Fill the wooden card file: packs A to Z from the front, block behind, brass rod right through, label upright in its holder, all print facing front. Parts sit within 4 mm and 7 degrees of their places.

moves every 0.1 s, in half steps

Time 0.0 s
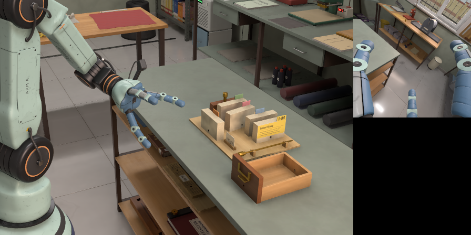C528 R486639512575524439436506424142t500418647i571541647m429541647e412561498

hold
B501501500
B502504500
B504508500
B506513500
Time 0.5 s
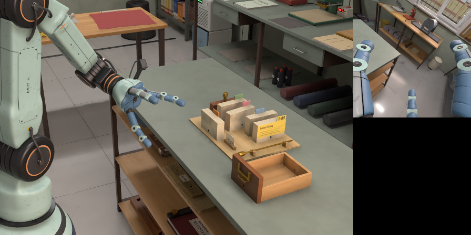C528 R487639514575524439436507424142t500418647i571541647m429541647e412561499

B507517500
B509520500
B511523500
B513527500
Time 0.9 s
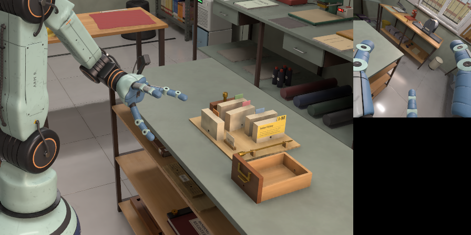C528 R489639523575524439436507424142t500418647i571541647m429541647e414561508

B514530500
B515532500
B516533500
B516535500
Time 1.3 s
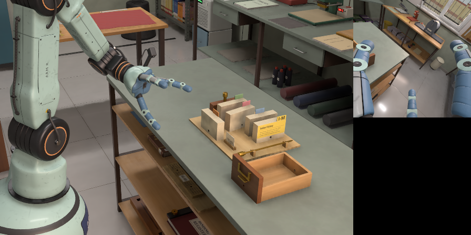C528 R492639538575524439436506424142t500418647i571541647m429541647e418561523

B517537499
B518538499
B518538500
B518538500
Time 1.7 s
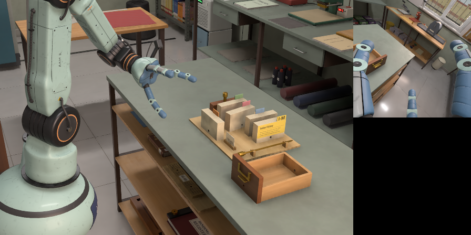C528 R497639556575524439436506424142t500418647i571541647m429541647e422561541

B517537500
B517536500
B516535500
B515533500
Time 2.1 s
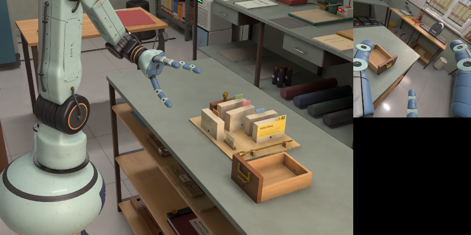C528 R501639573575524439436506424142t500418647i571541647m429541647e427561558

B515531500
B513528500
B512525500
B510522500
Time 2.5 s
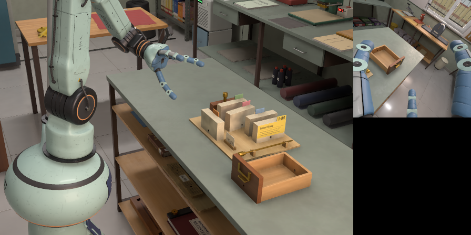C528 R504639586575524439436506424142t500418647i571541647m429541647e430561571

B508518500
B507514500
B505510500
B503506500
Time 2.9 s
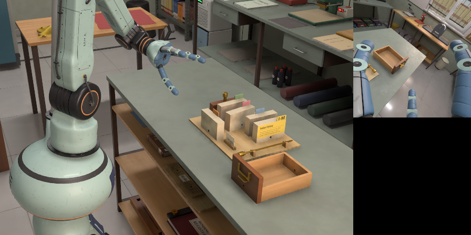C528 R506639593575524439436506424142t500418647i571541647m429541647e432561578

hold
hold
hold
hold
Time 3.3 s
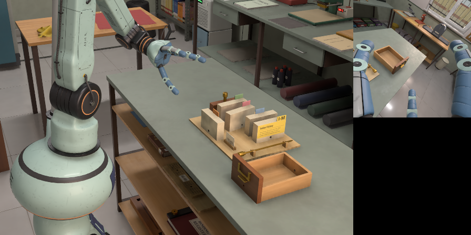C528 R506639593575524439436506424142t500418647i571541647m429541647e432561579

hold
R506504507511508496500t500507500i494497500m506497500
R512508512522518490500t500512500i490494500m510494500
R520512520532526486500t500511500i490494500m510494500
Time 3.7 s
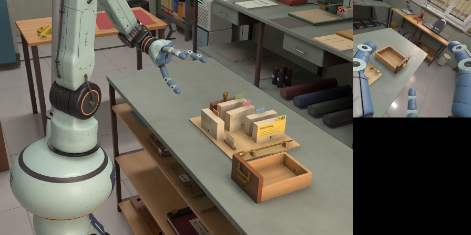C528 R507640595572527436431515429134t500425647i565538647m435538647e434561582

R525514524542532483500t500509499i491495499m509495499
R526516525546538481500t500506500i491495500m509495500
R528516525548540480500t500505500i490495500m510495500
R530516526548538480500t500505500i490494500m510494500
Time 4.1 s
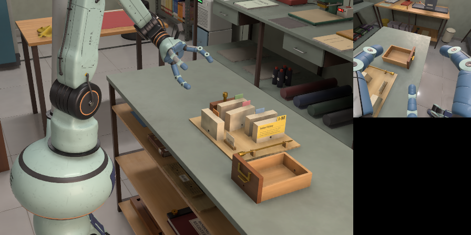C528 R513644600558540429420544460110t500435647i554531647m446531647e439563589

R528516525548538480500t500507500i490494500m510494500
R526516525545540478500t500508500i490494500m510494500
R528516525545540478500t500508500i490494500m510494500
R528516525545542478500t500508500i490494500m510494500
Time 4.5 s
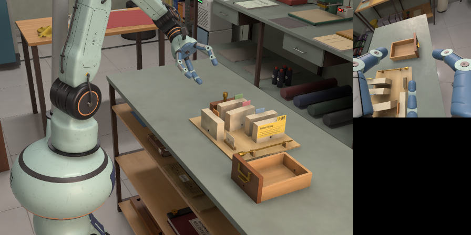C528 R518648606544556430424564504086t500444647i542524647m458524647e445565594

R528516525545542478500t500508500i490494500m510494500
R528518525543544477500t500509500i489494500m511494500
R528518525540544478500t500511500i489494500m511494500
R528518525540546478500t500512500i489494500m511494500
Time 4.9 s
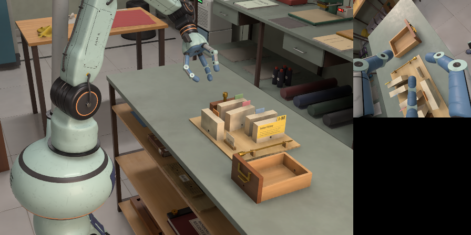C528 R524652612533571437444568548060t500455647i530517647m470517647e450567597

R528518525540546478500t500512500i489494500m511494500
R526518525538548477500t500512500i489494500m511494500
R526518525536548478500t500513500i495497500m505497500
R526518525536550478500t500513500i495497500m505497500
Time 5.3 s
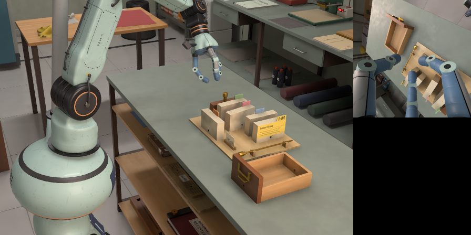C528 R530656618525582449479556580032t500470647i518511647m482511647e455569598

R528518525536550478500t500512500
R528518525535552480500t500506497i489493495m511493495
R526518525534552482500t500504499i499499499m501499499
R526518525532552481500t500502500
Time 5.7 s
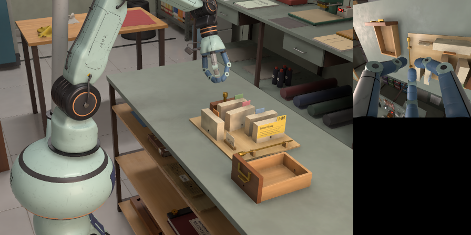C528 R536661624520590462522534592014t500481645i511506645m489506645e459571599

R526520526532554481500
R526520526531554483500
R526520525531556485500
R526520525530556487500
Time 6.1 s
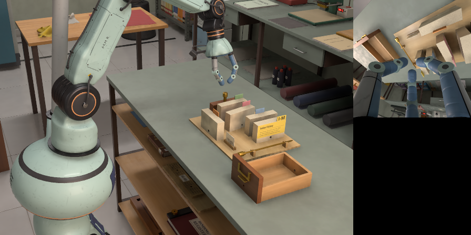C528 R541665630519595475561509579019t500482646i515509646m485509646e463574600

R526518525530556487500
R524520526527558488500
R524520526526558490500
R526520526527558492500
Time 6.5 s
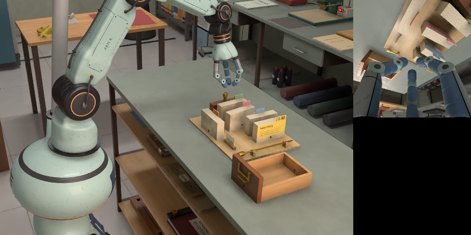C528 R547669636519597486589489545019t500482646i515509646m485509646e467576601

R526520525527560492500
R525518524527560494500
R524520526526558496500
R524520526526558496500
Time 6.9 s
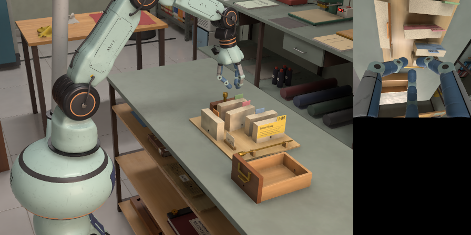C528 R553674642519598497598481498019t500482646i515509646m485509646e471579603

R525520524525560498500
R525518524524560500500
R524520526526560500500
R524522526525560502500
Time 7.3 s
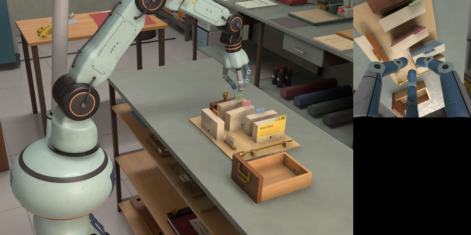C528 R558678647520598506586485451019t500482646i515509646m485509646e476583604

R525522528525558502500
R531528533523554501500
R538536538521548502500
R534534537514530502500
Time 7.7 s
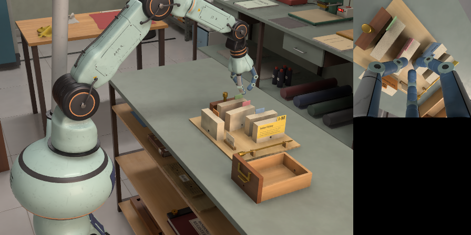C528 R565684655522597513559498419019t500482646i515509646m485509646e482589608

R527528529507514499500
R513514515
hold
hold
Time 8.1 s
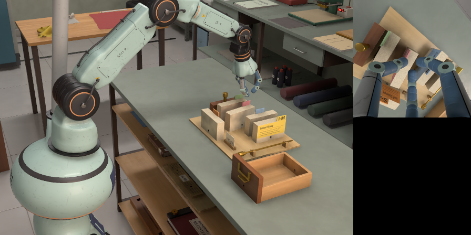C528 R569688659523596515554500416019t500482646i515509646m485509646e485594610

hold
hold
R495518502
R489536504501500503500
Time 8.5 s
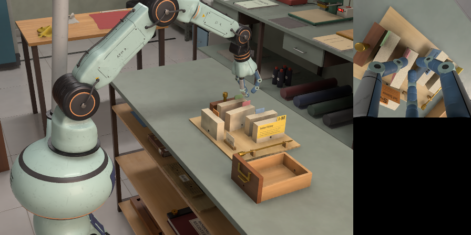C528 R568689659523596515554500416019t500482646i515509646m485509646e485594610

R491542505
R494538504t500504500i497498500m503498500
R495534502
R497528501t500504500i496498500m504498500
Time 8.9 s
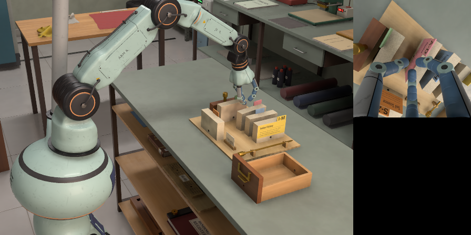C528 R567698659522596515554501416014t500485646i513508646m487508646e487597612

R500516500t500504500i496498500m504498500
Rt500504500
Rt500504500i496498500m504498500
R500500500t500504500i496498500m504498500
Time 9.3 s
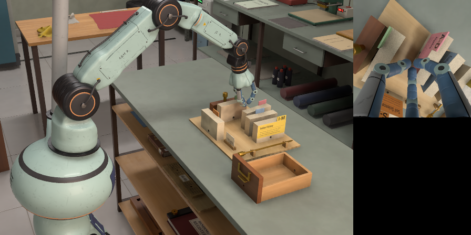C528 R566700659522596515554501416006t500490646i510506646m490506646e487597612

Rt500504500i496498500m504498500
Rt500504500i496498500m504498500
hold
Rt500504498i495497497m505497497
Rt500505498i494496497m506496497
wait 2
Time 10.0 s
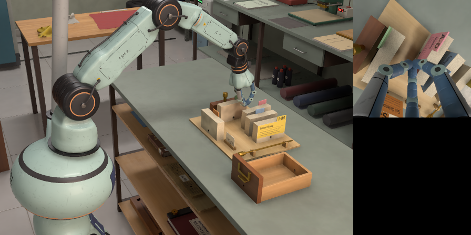C528 R567700659522596515554501416000t500493647i507504647m493504647e487597612

hold
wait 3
R508478501t500503498i496497497m504497497
R521460502499500497500t500498498i501500498m499500498
R546462505500502496500t500491499i507504499m493504499
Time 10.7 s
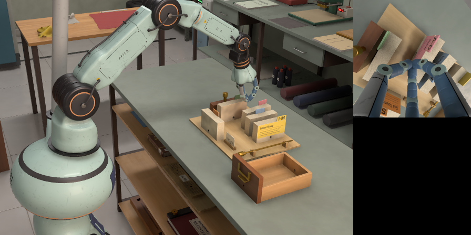C528 R570694660524596515554500416001t500492646i507504646m493504646e487597612

R568474508498502495500t500490500i509505500m491505500
R566490509498500495500
R551498507500500496500
R527500503
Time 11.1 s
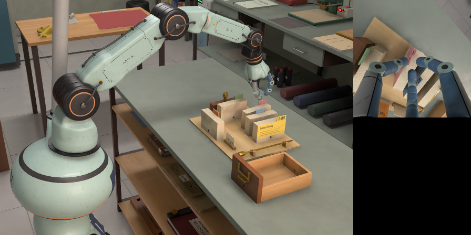C528 R583692661526596514553498415019t500483647i515509647m485509647e493606613

hold
hold
R499516502
R501532503499500497500t500506500i495497500m505497500
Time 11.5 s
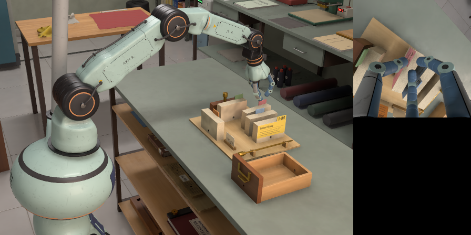C528 R583694662527595514553497415020t500483647i516509647m484509647e493607614

R501538503
R502532501t500506500i495497500m505497500
R500520500t500506500i495497500m505497500
Rt500506500i495497500m505497500
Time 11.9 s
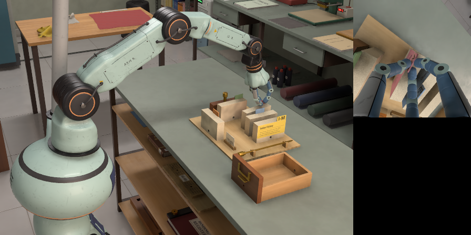C528 R583700662528595514553497415007t500490647i510506647m490506647e495609615

Rt500502499i498499499m502499499
Rt500510494i487491491m513491491
Rt500520486i476484480m524485480
Rt500527481i471481473m529481473
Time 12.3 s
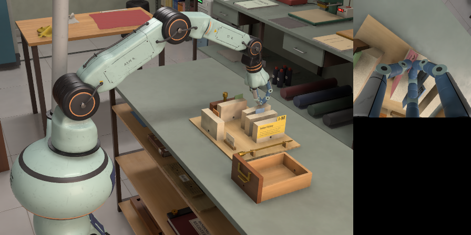C528 R583700662528595514553497415000t500492646i506505645m495505645e495609615

Ri474482475m526482475
Ri474482476m526482476
hold
hold
R500482500498500504500
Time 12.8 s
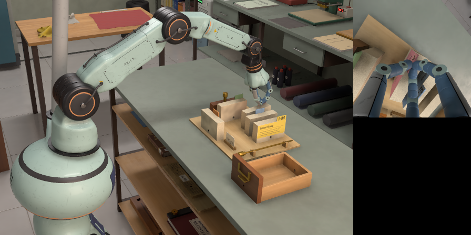C528 R583700662527595513553497415000t500492646i505505645m495505645e495609615

R500462500495500507500
R500440500i473482475m527483475
R500422500497500503500
R498404499
